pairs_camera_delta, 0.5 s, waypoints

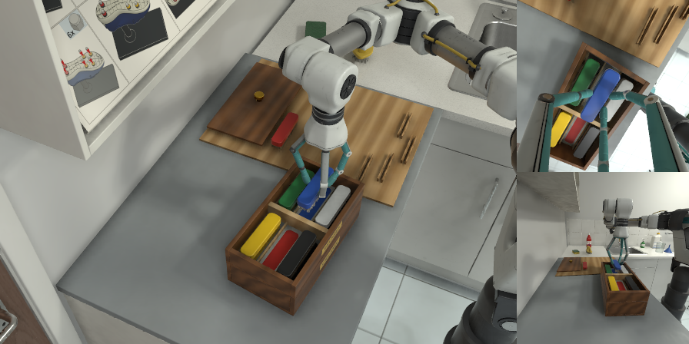R 132 29 1244, 1 67 74, 85 39 -36, 33, tips 0 -29 200, 16 11 198, -16 11 198. Base. Camera 1087, 0 -67 -74

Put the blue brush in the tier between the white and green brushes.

position x=+0 y=+22 z=+25 rotation rx=-0.1 ry=-0.2 rz=+0.0 grip=-1 thumb thumb_x=+0 thumb_y=-1 thumb_z=+0 index index_x=+1 index_y=+0 index_z=+0 middle middle_x=-1 middle_y=+0 middle_z=+0 | base forward=+0 left=+0 turn_left=+0.0
